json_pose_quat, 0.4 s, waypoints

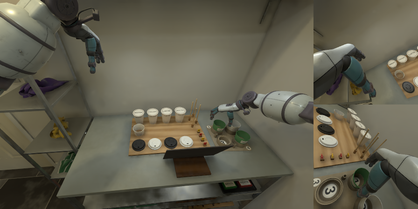R 750 -557 118, 1 -2 -100, 74 67 -1, 103, tips 21 -4 153, 34 120 155, 9 119 155. L 743 196 563, 0 0 -100, -100 0 0, 119, tips 22 14 152, 30 -130 154, 6 -130 154. Base. Camera 139 -11 747, 81 -10 -58, -12 -99 0
{"right": {"position": [0.750, -0.557, 0.118], "rotation": [0.006, 0.403, 0.915, -0.007], "gripper": 0.103, "thumb": [0.021, -0.004, 0.153], "index": [0.034, 0.120, 0.155], "middle": [0.009, 0.119, 0.155]}, "left": {"position": [0.743, 0.196, 0.563], "rotation": [0.001, -0.707, 0.707, 0.001], "gripper": 0.119, "thumb": [0.022, 0.014, 0.152], "index": [0.030, -0.130, 0.154], "middle": [0.006, -0.130, 0.154]}, "base": [0.000, 0.000, 0.000]}

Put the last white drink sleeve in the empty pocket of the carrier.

{"right": {"position": [0.706, -0.418, 0.133], "rotation": [0.003, 0.398, 0.917, -0.006], "gripper": 0.104, "thumb": [0.021, -0.005, 0.153], "index": [0.034, 0.119, 0.155], "middle": [0.009, 0.120, 0.155]}, "left": {"position": [0.743, 0.196, 0.562]}}
